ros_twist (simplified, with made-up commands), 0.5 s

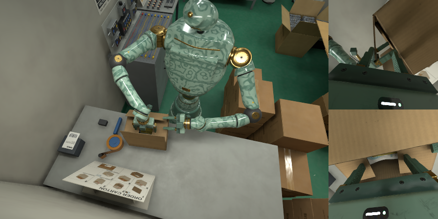R 512 -129 192, 5 0 -100, -27 96 -1, 110. L 439 -31 220, 27 -95 -18, 68 32 -65, 53. Base. Camera 821 148 1148, -44 -21 -87, -40 92 -2

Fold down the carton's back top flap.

right_twist: {linear: {x: 0.000, y: 0.000, z: 0.000}, angular: {x: 0.00, y: 0.00, z: 0.00}}
right_gripper: {position: 0.110}
left_twist: {linear: {x: 0.017, y: -0.019, z: -0.008}, angular: {x: 0.66, y: -0.93, z: 0.05}}
left_gripper: {position: 0.050}
cmd_vel: {linear: {x: 0.000, y: 0.000}, angular: {z: 0.000}}
